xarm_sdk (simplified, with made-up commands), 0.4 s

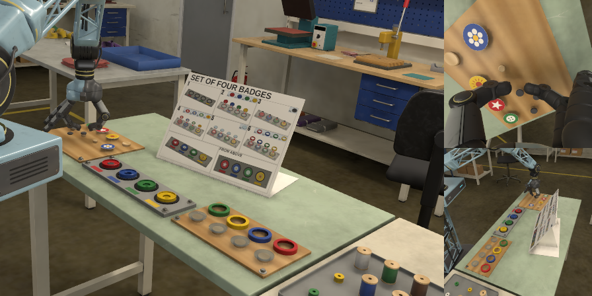R 761 379 38, -1 0 -100, -60 80 0, 22, tips 0 -24 158, 30 118 163, 0 21 160, -30 125 157. Camera -482 -787 615, 83 43 -34, 49 -87 9
arm.set_servo_cartesian([760.9, 379.1, 37.7, 179.8, -0.6, -142.8])
arm.set_gripper_position(122)
arm.move_thumb(0.0, -23.8, 157.7)
arm.move_index(30.3, 117.9, 162.9)
arm.move_middle(0.0, 21.2, 160.2)
arm.move_ring(-30.3, 125.0, 156.6)

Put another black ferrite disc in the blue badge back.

arm.set_servo_cartesian([783.1, 404.9, 32.0, 179.9, -0.1, -142.8])
arm.set_gripper_position(123)
arm.move_thumb(0.0, -23.2, 157.8)
arm.move_index(30.3, 120.6, 160.1)
arm.move_middle(0.0, 21.3, 160.2)
arm.move_ring(-30.3, 125.8, 156.1)
